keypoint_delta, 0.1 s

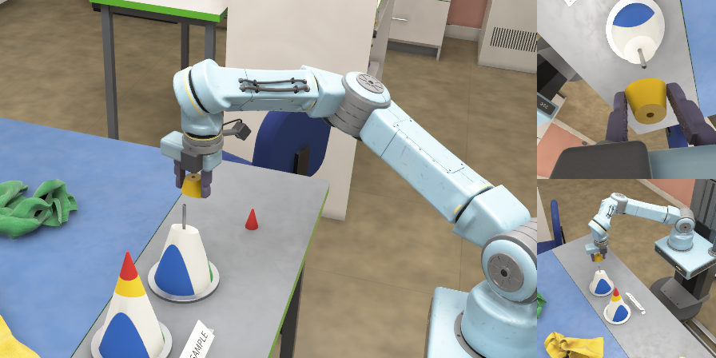R -69 698 1067, 2 100 2, -86 1 52, 43. Camera 1722, 4 53 85, 100 -7 0

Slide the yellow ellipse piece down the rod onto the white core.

R489500489494501498503501493
